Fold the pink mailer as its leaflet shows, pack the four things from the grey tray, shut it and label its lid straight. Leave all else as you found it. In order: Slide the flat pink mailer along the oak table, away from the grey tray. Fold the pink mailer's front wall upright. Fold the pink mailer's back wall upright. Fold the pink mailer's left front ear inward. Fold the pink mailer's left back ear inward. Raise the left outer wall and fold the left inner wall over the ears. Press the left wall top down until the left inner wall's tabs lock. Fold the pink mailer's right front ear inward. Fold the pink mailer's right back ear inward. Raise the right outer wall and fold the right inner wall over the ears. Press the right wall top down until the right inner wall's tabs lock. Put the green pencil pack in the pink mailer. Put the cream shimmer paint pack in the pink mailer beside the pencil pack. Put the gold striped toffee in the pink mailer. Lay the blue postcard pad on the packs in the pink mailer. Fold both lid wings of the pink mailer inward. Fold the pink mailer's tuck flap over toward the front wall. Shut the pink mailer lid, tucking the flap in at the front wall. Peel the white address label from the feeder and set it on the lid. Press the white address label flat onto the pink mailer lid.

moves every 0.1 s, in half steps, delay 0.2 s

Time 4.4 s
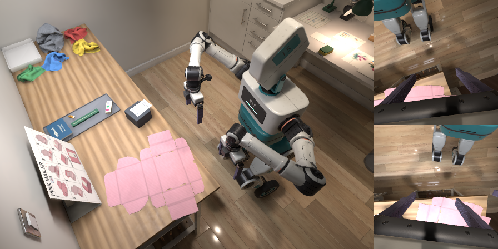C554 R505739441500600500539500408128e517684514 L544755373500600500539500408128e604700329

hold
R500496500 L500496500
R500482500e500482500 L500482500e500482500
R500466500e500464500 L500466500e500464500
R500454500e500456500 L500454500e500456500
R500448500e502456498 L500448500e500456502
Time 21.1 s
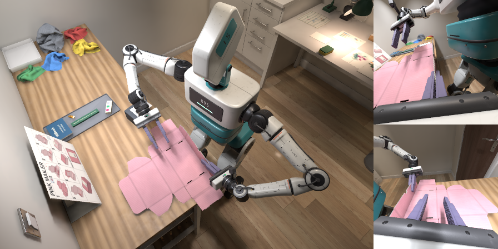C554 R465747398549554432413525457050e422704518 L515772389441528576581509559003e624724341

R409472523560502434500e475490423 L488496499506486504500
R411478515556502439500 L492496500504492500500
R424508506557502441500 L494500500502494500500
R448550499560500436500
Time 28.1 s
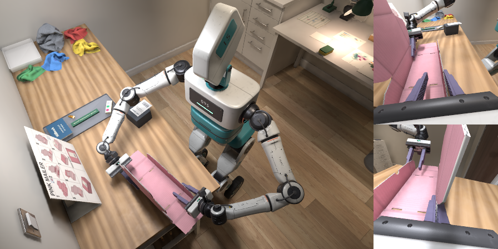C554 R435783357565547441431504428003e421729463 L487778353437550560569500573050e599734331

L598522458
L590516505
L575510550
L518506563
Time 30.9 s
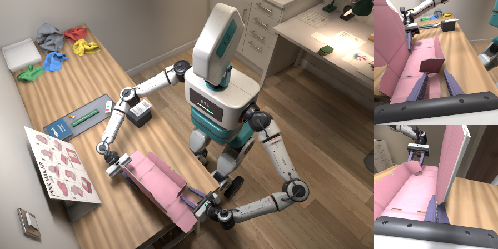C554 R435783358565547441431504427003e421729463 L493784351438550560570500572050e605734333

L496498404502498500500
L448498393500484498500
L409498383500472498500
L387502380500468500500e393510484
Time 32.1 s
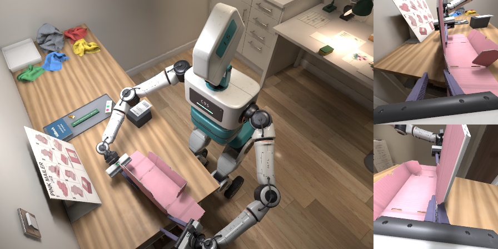C554 R435783358566547441432504427003e422729462 L469784317428550549556500583050e576737329

L464500562500518500490
L455502555500510500500
L455502547500504500463
L470498528
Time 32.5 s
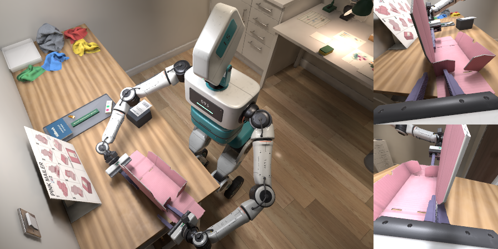C554 R435783358565547441431504427003e422729462 L465784331437550560569500573050e572738330

L487498511
hold
L502500500500500500537
L508500494
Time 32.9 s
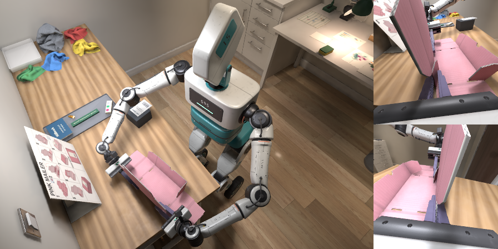C554 R435783358565547441431504427003e421729462 L460784336438550560569500572013e568739331

L517500483
L536500462
L553500445
L566500436
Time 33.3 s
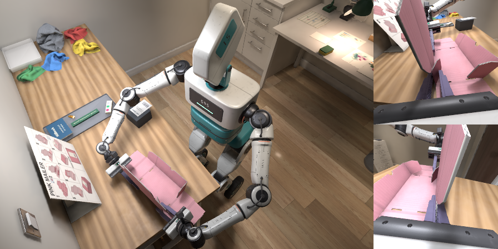C554 R435783357565547441431504427003e422729462 L462784334438550560570500572032e568739330

L572500432500500500540
L578494421498500498540
L585488415498500496526
L598488436496500496500
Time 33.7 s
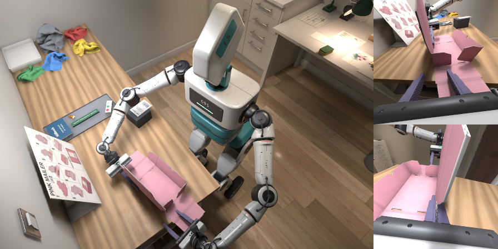C554 R435783358565547441431504427003e421729462 L477784319438550560569500572082e574737329

L610496469496500496500
R498496500500500492500 L611504512496500496500
R496490500499500482500 L601512550496500494500e633480516
R496486500499498478500 L598514572e632468526
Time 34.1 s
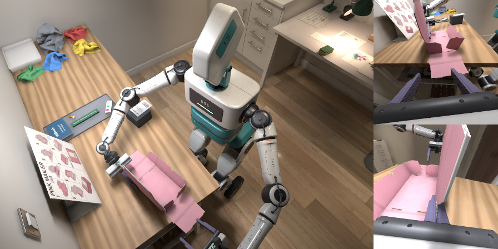C554 R435783358566547441431505427003e421729462 L500782308439553558569501573097e583733328

R496486500499498476500 L599516578498502496500
R496490498499500482500 L569512556
L528504526
hold
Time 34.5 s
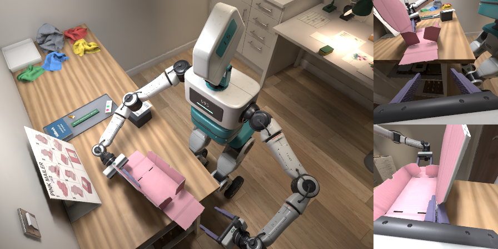C554 R434780358573535442434516427003e425732456 L521785323441557556569501572097e612727334

hold
hold
L498500500500500498500
L494500506500500498509
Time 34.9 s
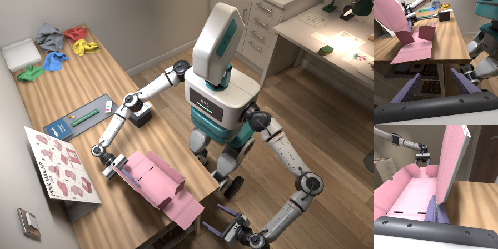C554 R434780358573535442434517427003e426733455 L522785325441557557569500572097e616725335

L483502523
L472502538
L468500538
R502502500500500500500 L470496530492504504500
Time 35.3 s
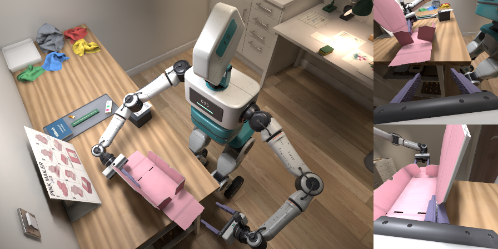C554 R434780358573535442434517427003e426733455 L520785328441558557569500572097e616725335

R502508498504500506500 L479488517469516518500
R504512498507500512500 L486476509446528533500
R504514498505500516500 L481468509432536540500
R504512498499502520500 L467462514424540543500
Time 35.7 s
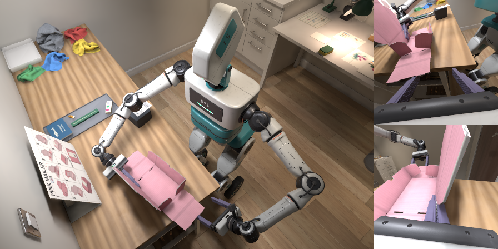C554 R434781357572539443434518427003e425732455 L514783334440561552574517565106e616724336

R500508498491504521500 L455462523424542545500
R498502500489504517500 L440466542426540542500
R498500500492502508500 L416478571432536538500
L401484592444530533500e457536481
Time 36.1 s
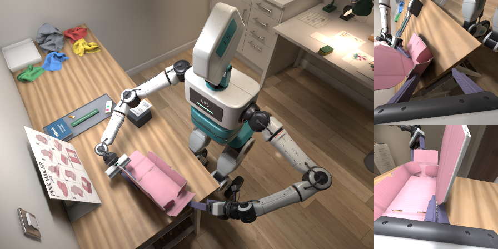C554 R435783358567547442432507427003e423730460 L506776337433565534573566517106e622719338

L415490583469518520500e447540477
L439496558490502507500e449532481
L464502528500478500500e469520490
L482504505502458498500e486524501
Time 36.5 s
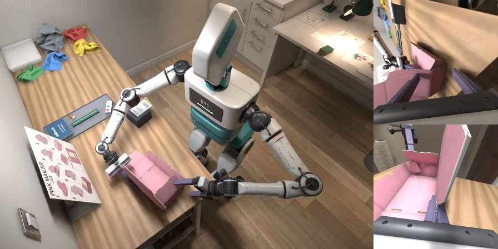C554 R435783358567546442432504426003e422730462 L488772354425562525558579480105e615725335

L485506491502446494500e472548504
L479510477501438482500e426566494
R504500498 L474510467502440466500
L474510471505458452500
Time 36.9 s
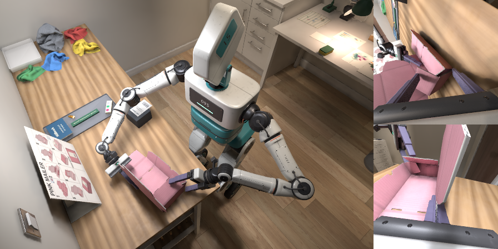C554 R435783358565547441432504427003e422729462 L484773356423563505563578496106e609732334

L477516481511474441500
L483522489514484439500
L488524493517486443500
L496524492519484449500
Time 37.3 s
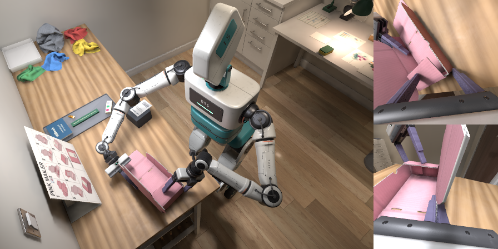C554 R434783358565547440431503428003e421729463 L479776351455588487585547524107e579739330

L500526492517484455500e422472511
L504532494516490461500e442466507
L510532491510512471462e468472502
L521528483503552486500
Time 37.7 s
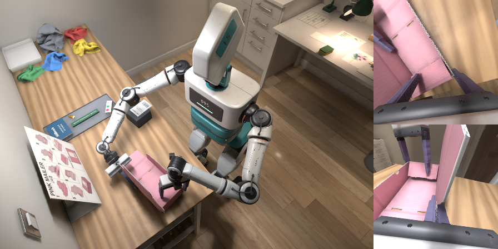C554 R434783357564547440430503428003e421729463 L478780350491600496593510536107e556733331

L523522479502582496460
L513516481502596500500
L497510482498602494460
L484506473493606486460
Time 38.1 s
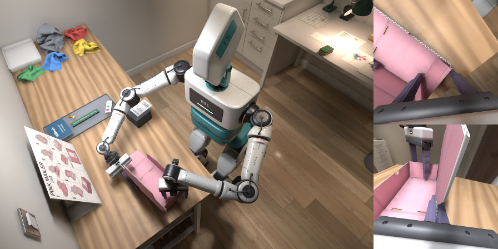C554 R436783357566547441432504427003e422729463 L481785346499600500600501493079e554729331

L486504473491586483460
L499506480493544486473
hold
hold
